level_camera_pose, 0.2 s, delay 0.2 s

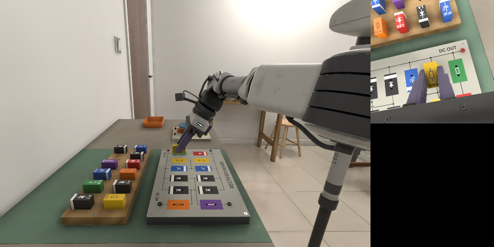R -14 241 537, -52 85 -1, -2 0 100, 19. Base. Camera 307, 0 29 96, 100 -1 0
R497560384448585499498500600019 B500500500

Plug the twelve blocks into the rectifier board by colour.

R497562384448585499499500600000
